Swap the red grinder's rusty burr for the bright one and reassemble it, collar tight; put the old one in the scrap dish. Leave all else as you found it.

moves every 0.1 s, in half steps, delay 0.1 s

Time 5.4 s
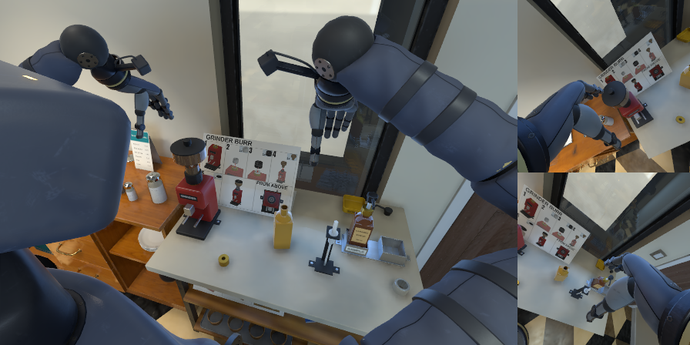C536 R532564362500600500533500594096t515488623i521606624m504606625r487607622l472604602e580548290 L435571400500600500467500406096t515512623i521394624m504394625r487393622l472396602e357561361

hold
B501500504
B504500514
B508500529
L497502502 B511500542
R494502506 B514501553
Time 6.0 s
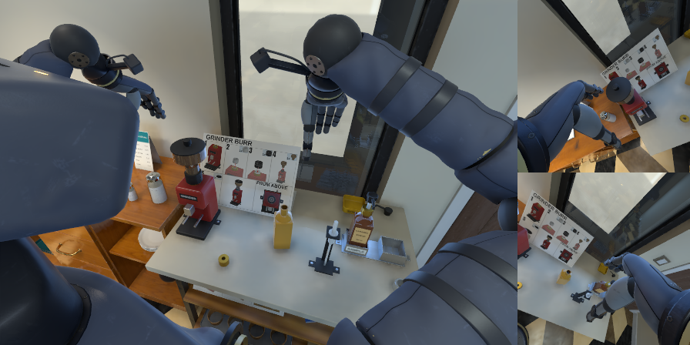C536 R527564369500600500528500596096t515488623i521606624m504606625r487607622l472604602e579548297 L428570401500600500473500404096t515512623i521394624m504394625r487393622l472396602e354561359

L495500503 B517501563
B519501569
R498498501 L497500499 B520501572
B520501573
B519501571
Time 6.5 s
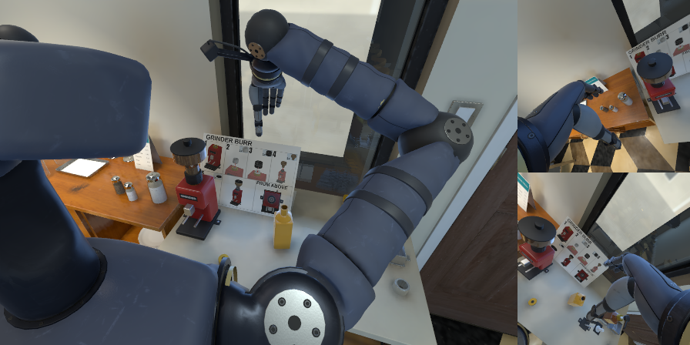C536 R499564394500600500503500600096t515488623i521606624m504606625r487607622l472604602e569548336 L395571400500600500497500400096t515512623i521394624m504394625r487393622l472396602e335561342

B518501566
B516501559
R502500498 B513501548
B510501536
L504498500 B507500522
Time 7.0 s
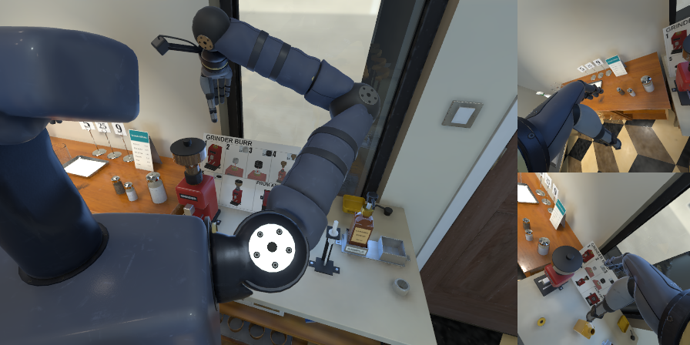C536 R470564410500600500480500598096t515488623i521606624m504606625r487607622l472604602e550548370 L366571393500600500520500402096t515512623i521394624m504394625r487393622l472396602e321561320

R506500498 B503500509
L506498500
R506498498
hold
hold
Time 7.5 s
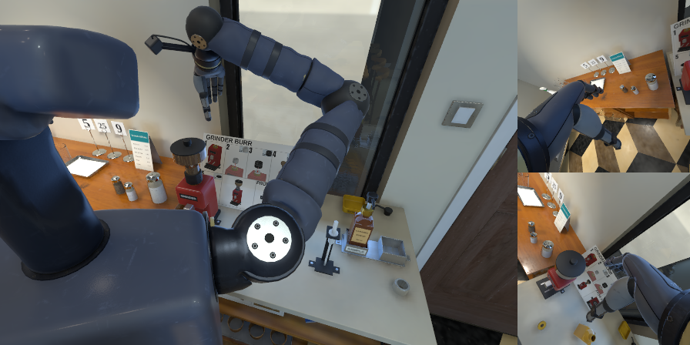C536 R467564411500600500478500597096t515488623i521606624m504606625r487607622l472604602e546548376 L364570391500600500522500403096t515512623i521394624m504394625r487393622l472396602e319561317

L498502502
hold
hold
hold
E496509
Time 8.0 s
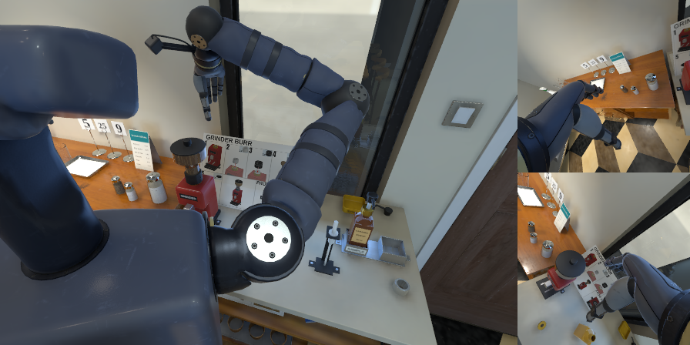C536 R467564412500600500478500597096t515488623i521606624m504606625r487607622l472604602e546548376 L364571392500600500522500403096t515512623i521394624m504394625r487393622l472396602e319561317

E484532
E469560
E459580
E459579
E471557
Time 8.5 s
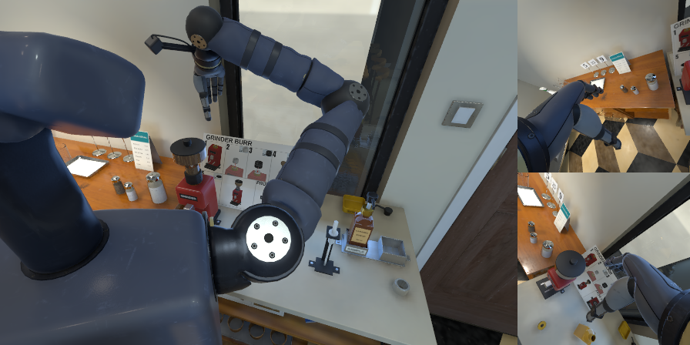C536 R467564412500600500478500597096t515488623i521606624m504606625r487607622l472604602e546548376 L364571392500600500522500403096t515512623i521394624m504394625r487393622l472396602e319561317

hold
hold
hold
hold
hold
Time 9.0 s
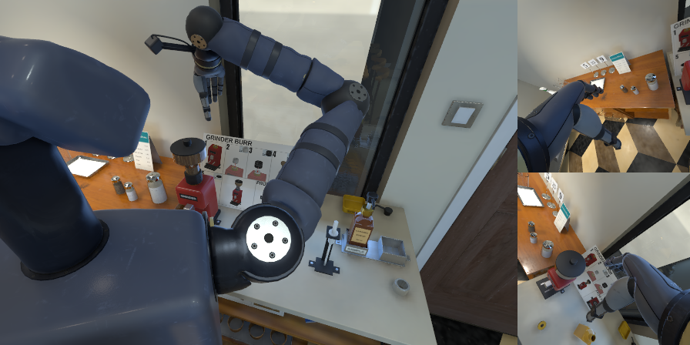C536 R467564412500600500478500597096t515488623i521606624m504606625r487607622l472604602e546548376 L364571392500600500522500403096t515512623i521394624m504394625r487393622l472396602e319561317

hold
Lt501497501i500503501m500504500r499494498l499497498
Lt502489501i500499499m500516501l497494496
Lt503486502
Lt502485501i500501500m500514500
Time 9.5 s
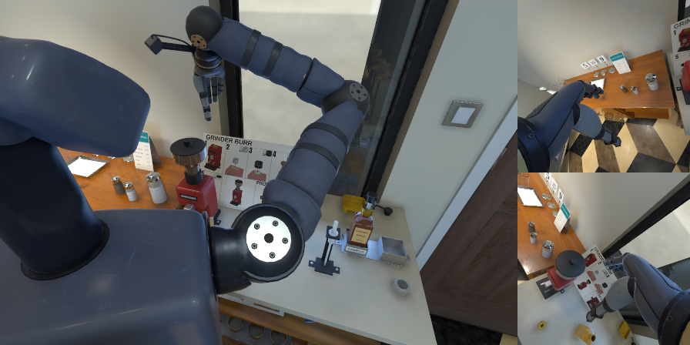C536 R467564412500600500478500597096t515488623i521606624m504606625r487607622l472604602e546548376 L364571392500600500522500403091t516505625i521396624m504403626r487388620l471393601e319561317

Lt502485500i500506501m500507499l499496497
Li500507501
Li500505501
Li500503501
hold
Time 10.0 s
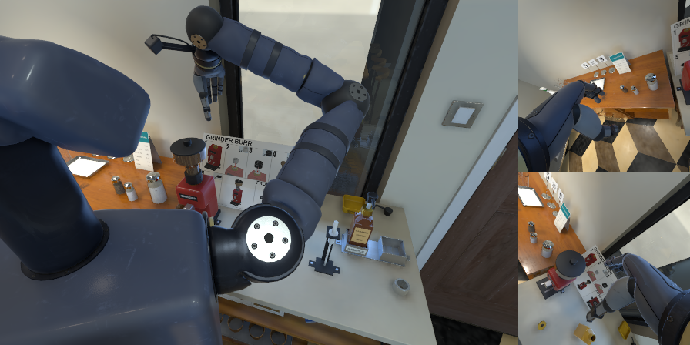C536 R467564412500600500478500597096t515488623i521606624m504606625r487607622l472604602e546548376 L364571392500600500522500403066t519488625i521401625m504413625r487387620l469390598e319561317

Li500501500
hold
hold
hold
Rr500499500
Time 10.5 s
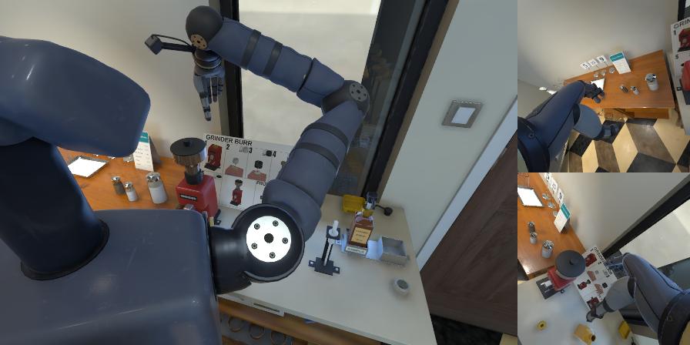C536 R467564412500600500478500597096t515488623i521606624m504606625r487607622l472604602e546548376 L364571392500600500522500403065t519488625i521403625m504413625r487387620l469390598e319561317

Ri501500500m501500500r500480501l501492504
Ri502500500m502500500r501448487l503463506
Rr502436457l507439486
Ri502500500r502456447l507444457
Rr502484459l505472452
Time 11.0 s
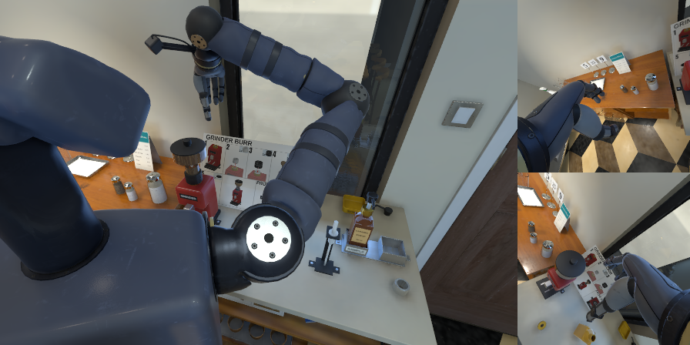C536 R467564412500600500478500597096t515488623i523605624m506606625r489546596l475553601e546548376 L364571392500600500522500403065t519488625i521403625m504413625r487387620l469389598e319561317

Rr501498485l501496470
Rr500500498l500500493
R502502500t500504501i500493501m500496500r500500497l500500497 L500502502
R507510494500506500500t500512501i500486501m500488500l500500498 L506508509503498493500
R514522489500514500500t500511501i500491501 L514518517507496486500
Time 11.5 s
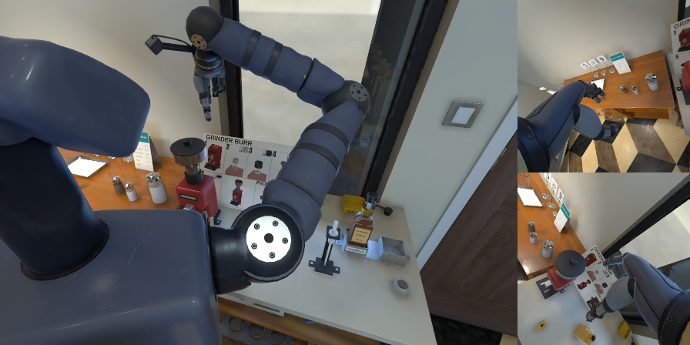C536 R467565411500600500478500598096t515490624i524601625m506604625r490540568l479539561e546548376 L364571392500600500523500403065t519488625i521403625m504413625r487387620l469389598e319561317

R523540484500520500500t500506500i500496500m500490500 L525530527512492481500
R527554482500526500500t500504500i500498500 L532540534515490474500
R525562484500532500500t500508501i500495500m500497500r500500499 L539544534516488472500
R519568485500532500500t500503500i500498500 L540546532518488471500
R514570489500532500500t500508500i500498500m500496500 L542548529518488469500
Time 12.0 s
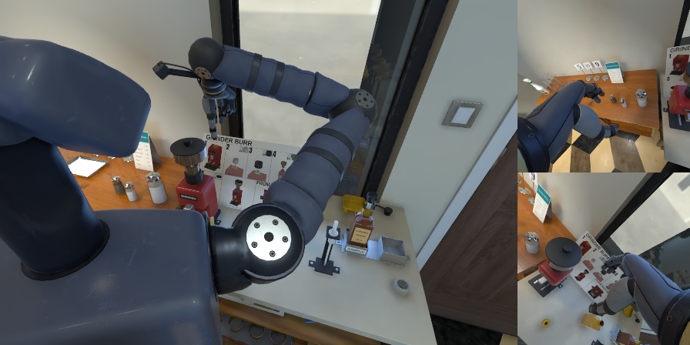C536 R473578407500600500502500600073t515503625i524591626m506592625r490540566l479539559e550552374 L373581401521597513531506405065t519488625i521403625m504413625r487387620l469389598e318567318

R510572491500532498500t500498500i500501500m501500500e495510507 L545548527518490469500
R507572494500530498500e491494504 L547548524518490471500
R505566497500530500500e487496507 L548550520516488472500
R503554497500526500500m500501500e486502511 L549550517516488470500
R502542498498518500500e488500509 L551550515518488469500
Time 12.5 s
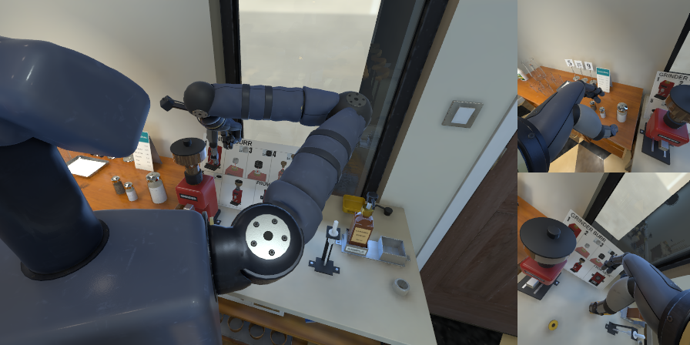C536 R476597405500600501531500595074t515502625i524591626m507592625r490540566l479539559e549554376 L387594408545584531544510411065t519488625i521403625m504413625r487387620l469389598e318577319

R500522500e492488500 L552548513518488469500
R500506500500502500500e497488497 L554548510518490471500
R500500500e498494498 L555548508518490471500
L557550505516488470500
L557550505516488470500
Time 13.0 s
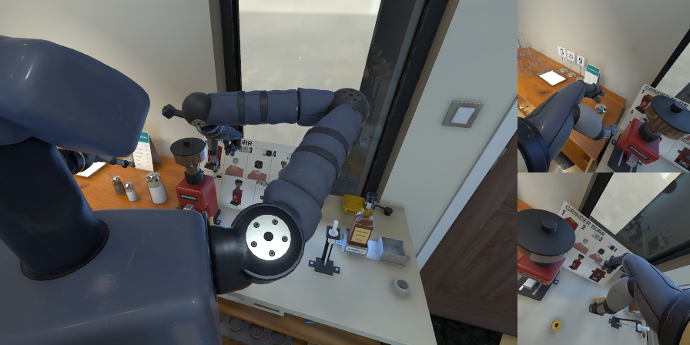C536 R476601405500600500536500593075t515502625i524591626m507592625r490540566l479539559e547552377 L403606411562562548555510417065t519488625i521403625m504413625r487387620l469389598e320591322

L558548503518488469500e535582519
L558546503518488471500e541584517
L560544501518488471500e550590513
L560542503518488471500e560594509
L561538505516490472500e567600499
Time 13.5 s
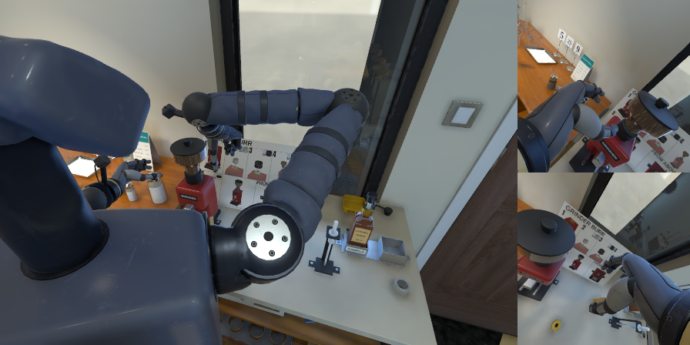C536 R476601405500600500536500593075t515502625i524591626m507592625r490540566l479539559e547552377 L419618412570534563566504425065t519488625i521403625m504413625r487387620l469389598e331614327

L549530507513492476500e567592489
L533520509511494483500e558572485
L516510507506496490500e538544487
L505502503e521522491
Le509508494
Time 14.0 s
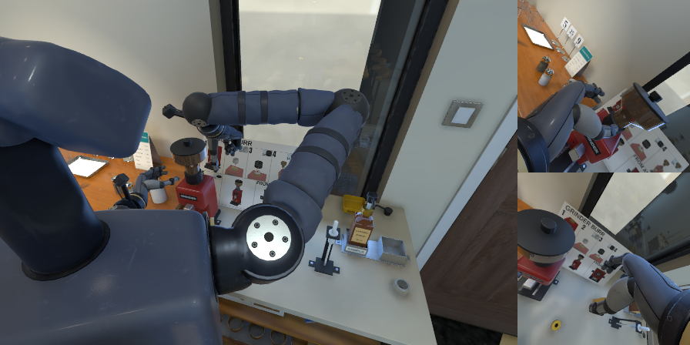C536 R476601405500600500536500593075t515502625i524591626m507592625r490540566l479539559e547553377 L429623415570517569570500429065t519488625i521403625m504413625r487387620l469389598e346635325

hold
hold
hold
L512502509502500498500
L528506522503500493500e541526507
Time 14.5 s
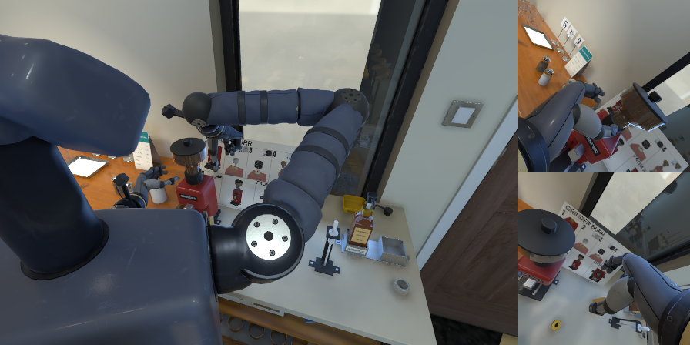C536 R476601405500600500536500593075t515502625i524591626m507592625r490540566l479539559e547552377 L429623415570516569570500429065t519488625i521403625m504413625r487387620l469389598e347636324

L545510537506498488500e573548506
L558510546506498488500e592552508
L560508554503500493500
L556506555502500498500
L543506545
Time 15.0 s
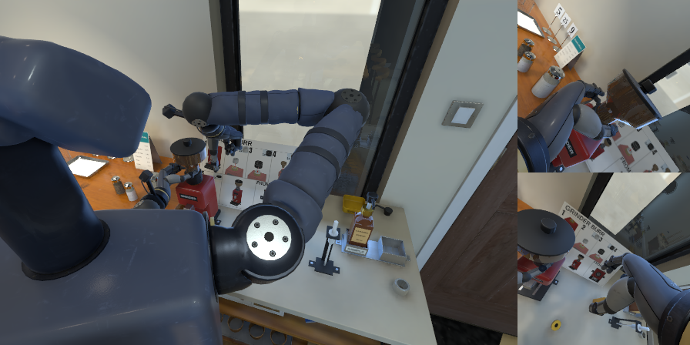C536 R476601405500600500536500593075t515502625i524591626m507592625r490540566l479539559e547553377 L443625427571509570570497429065t519488625i521403625m504413625r487387620l469389598e366645327

L529504530
L514500515
hold
L500500500
hold
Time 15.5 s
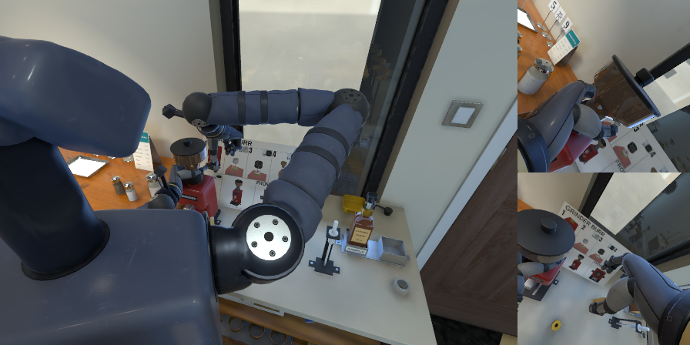C536 R476601405500600500536500593075t515502625i524591626m507592625r490540566l479539559e547553377 L448626432571508570571497429065t519488625i521403625m504413625r487387620l469389598e374645332

hold
Lt501493500i500505500m500508500
Lt502479500i500516501m499509501
Lt501482501i502515502m499507503
Lt501482500i503507502m499507502
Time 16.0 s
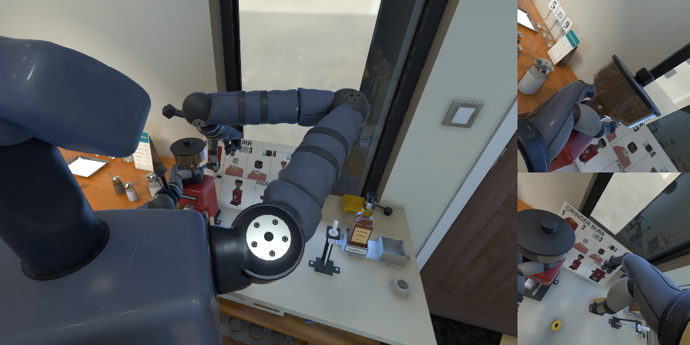C536 R476601405500600500536500593075t515502625i524591626m507592625r490540566l479539559e547553377 L449626432571508570571497429045t520476625i521412626m504420626r487387620l469389598e374645332

Lt501489500i502507502m500508502
Lt501485497i500508501m500510500
Lt501479493i499510500m501510499
Lt499481494i499512500m501512498
Lt498481494i499512500m501512498
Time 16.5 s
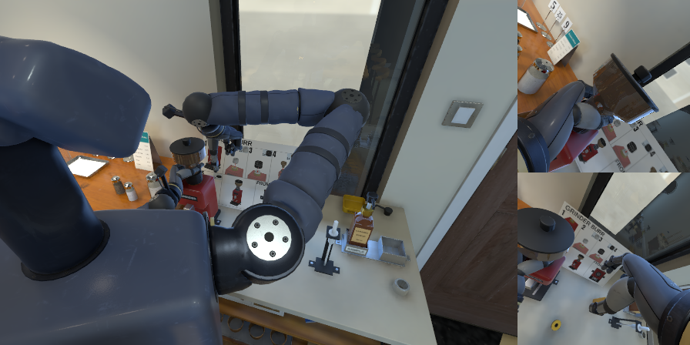C536 R476601405500600500536500593075t515502625i524591626m507592625r490540566l479539559e547553377 L449626432571508570571497429023t521463625i523421628m504430628r487387620l469389598e374645332

Lt497481493m500512497
Li500511500m500509498
Lt500479492m499507498
L498500500
L498490500
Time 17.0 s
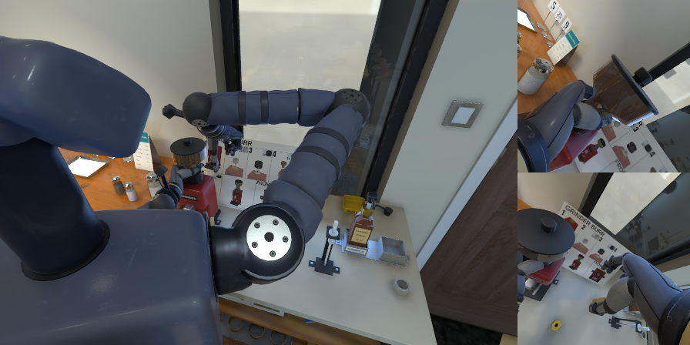C536 R476601405500600500536500593075t515502625i524591626m507592625r490540566l479539559e547553377 L449626432571508570571497429022t519463624i523420629m504433628r487387620l469389598e375645332

R498496500500502500500 L496476501e492490512
R491484498500510500500e484476500 L489464498500498500500e489486513
R481472496500518500500e465452500 L476462493500496500500m500504499e481488508
R456472496500526500500e435434505 L454468486502496500500e468492493
R436480498500532500500e406428509 L428476480502492500500m500505499e452496478
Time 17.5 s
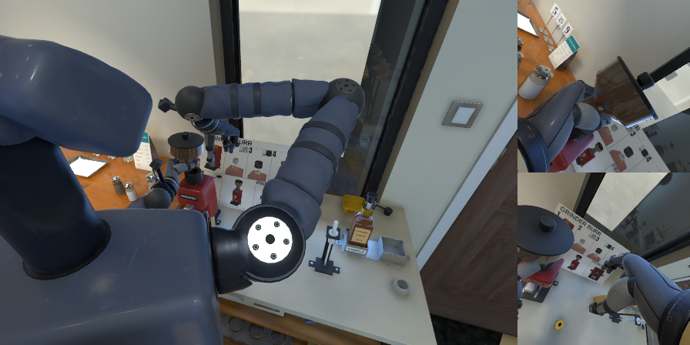C536 R473598405499600500545500589075t515502625i524591626m507592625r490540566l479539559e544547377 L445619432569508572572496431018t517461624i524420629m503436627r487387620l469389598e373643334

R426496507500536498500e389434509 L411482477502490498500t504482494e443498466
R426510517500538498500e386452506 L404488475502488498500e439498459
R433522530500538500500e394480512 L402492475502488500500e438496455
R441528538502538502500e404504518 L404494475502488500500e437492451
R451536546502538500500e411516516 L406496474502488500500e439488450
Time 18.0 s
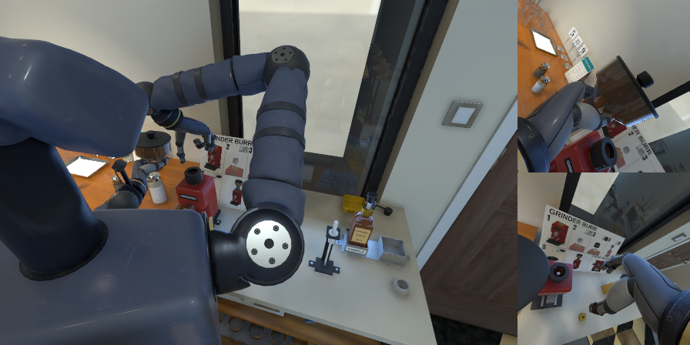C536 R454599410500600500573500568075t515502625i524591626m507592625r490540566l479539559e515533380 L420615426561507579579497439019t518462624i524420629m503437627r487387620l469389598e357642325

R460540550500538500500e420526516 L404498475502488500500e446490445
R467544553500536500500 L402496475502488500500e463500437
R475548553500536502500 L404498475502488498500
R485554549500538502500 L406500474502488498500e471498437
R491558543502536500500 L411498477502490500500e476498440
